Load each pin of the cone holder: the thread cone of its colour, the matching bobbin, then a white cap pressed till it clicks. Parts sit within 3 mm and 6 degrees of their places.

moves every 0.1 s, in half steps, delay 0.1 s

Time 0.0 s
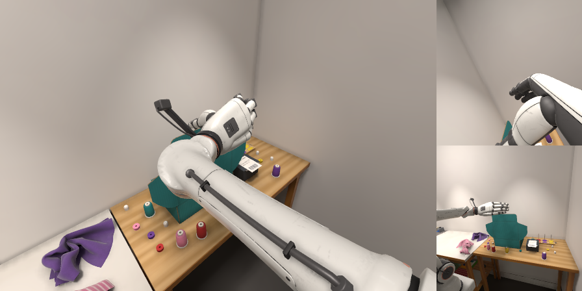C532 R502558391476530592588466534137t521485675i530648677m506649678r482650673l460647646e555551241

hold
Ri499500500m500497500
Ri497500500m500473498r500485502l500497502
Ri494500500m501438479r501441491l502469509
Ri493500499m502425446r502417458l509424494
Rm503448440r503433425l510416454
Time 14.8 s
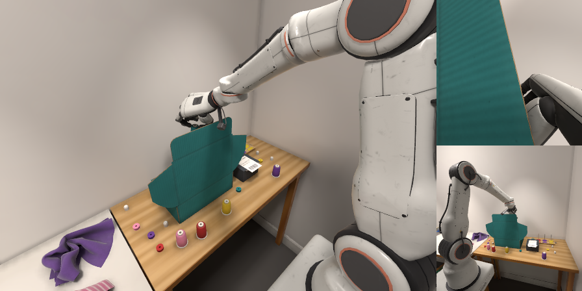C532 R481598447492584554402485509015t524541654i525590657m509564589r486561579l469559572e557502332

R569542574489482495500
R568548573490484494500
R563552572493484493500
R558554569494484494500
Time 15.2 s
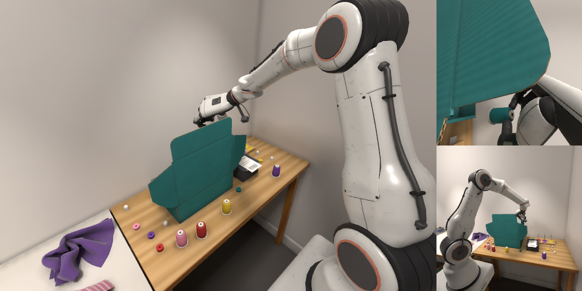C532 R493607461489588546401489497015t524541654i525590657m509564589r486561579l469559572e558510346

R552558568495484492500
R544562565497484489500
R528560557500486488500
R515550545502488489500
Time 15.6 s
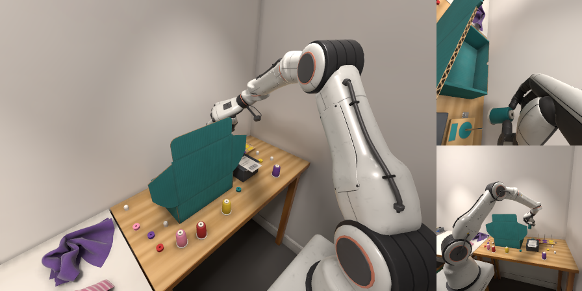C532 R506622478489591541402496483015t524541654i525590657m509564589r486561579l469559572e560529368

R504536524
R499524509504498498500
R498510499
R498500496
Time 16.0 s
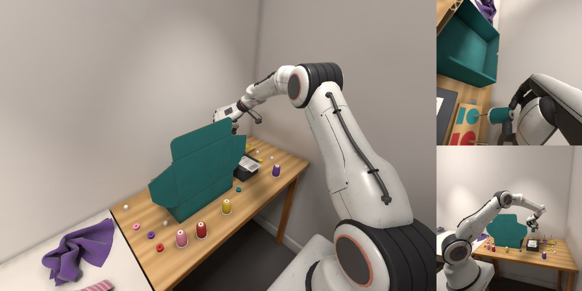C532 R507630483491591541402500478015t524541654i525590657m509564589r486561579l469559572e560535373

hold
hold
hold
R501496498500498500500
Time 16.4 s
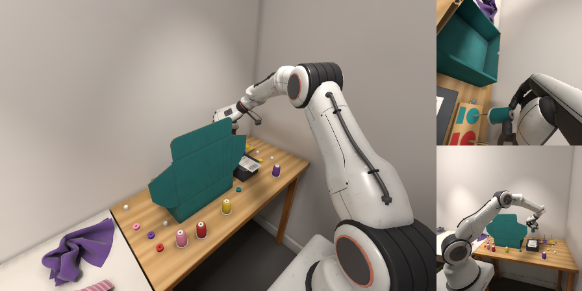C532 R507630483491591541402500479015t524541654i525590657m509564589r486561579l469559572e559535372

R498500499
R492504497
R490508496
R492508497
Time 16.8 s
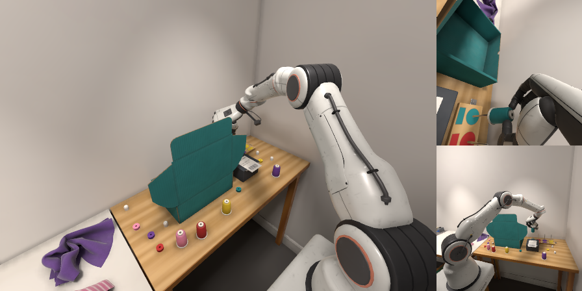C532 R505631483490591541403500478015t524541654i525590657m509564589r486561579l469559572e559536373

R497510498
R498514499
R501520498
R501528498
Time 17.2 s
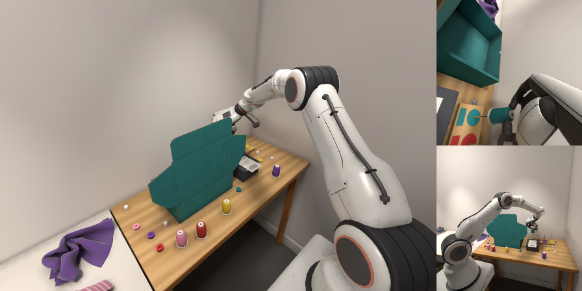C532 R505634483490591541403500478015t524541654i525590657m509564589r486561579l469559572e558537374

R502542497
R502560497
R501566498
R499558497
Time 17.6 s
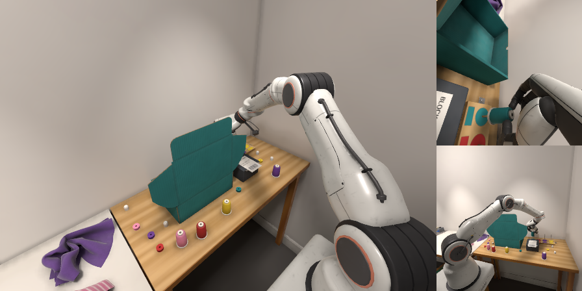C532 R505645483490591541403500478015t524541654i525590657m509564589r486561579l469559572e558541376

R499542497
R499528497
R501514498
hold
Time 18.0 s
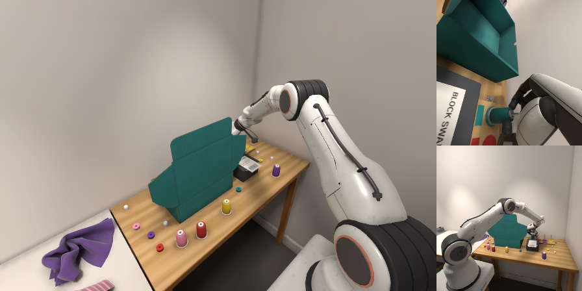C532 R505655483490591541403500478015t524541654i525590657m509564589r486561579l469559572e558546379

hold
R499498497
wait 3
R498498496
hold
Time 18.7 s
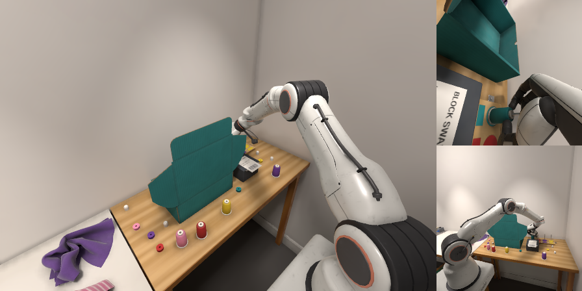C532 R505655483490591541403500478015t524541654i525590657m509564589r486561579l469559572e558546379

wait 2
Rt500503500i500497499
R499496497t500501500i500499500
Rt500499500i500501500
Rt500499500i500502500
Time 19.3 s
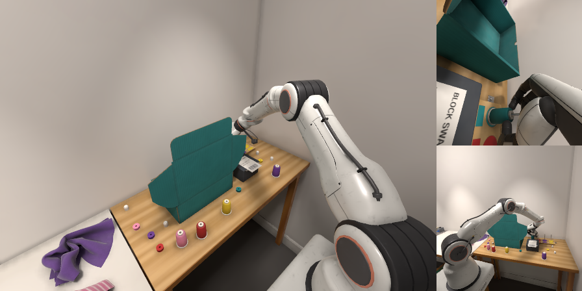C532 R505654483490591541403500478017t524539655i524591657m509564589r486561579l469559572e558546378

Rt500498499i500503499
R501494498t500497500i500503500
R501486498t499495500i499506500m500499506r500500504l501498504
R501474498t499497500m500499508r500498505l500498505
R501460498t500499500m500500508r500497510l501498508
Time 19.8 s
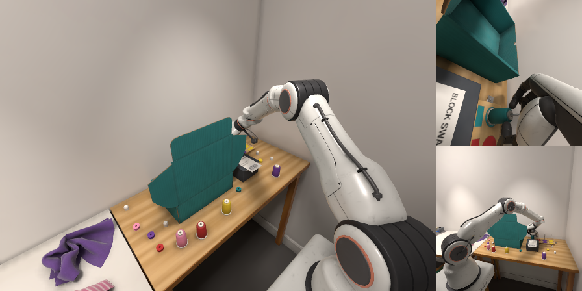C532 R504653483490591541403500478024t524534655i524596657m509563593r486560582l469558574e558545378

R507450497t500501500m500500509l501499506
R526450493499500502500m500499508r500500505l500500504
R551458487r500500503l500500502
R577468479500500504500r500500503l500500502
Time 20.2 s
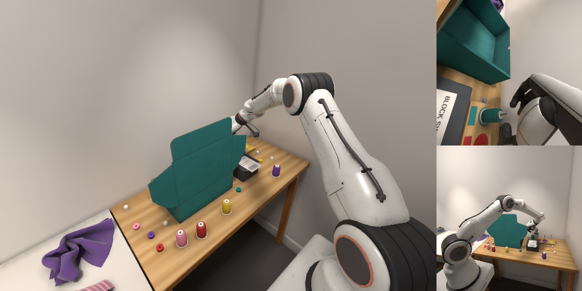C532 R507644482490591541402499478024t524535654i524598657m509562603r486558590l469556581e559540376

R595476472501500506500m500500501l501500502
R602482465501500506500r500499502
R601486459501500506500l501499501
R600490454501500506500
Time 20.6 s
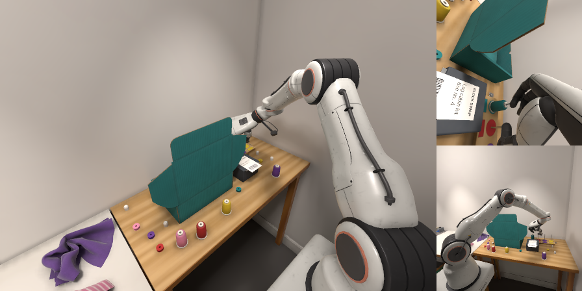C532 R526639477487590542403496478024t524535654i524598657m509562605r486558593l470556584e569532371

R598494445501502506500
R592496435503502507500
R584496425503502507500
R571498417504504505500
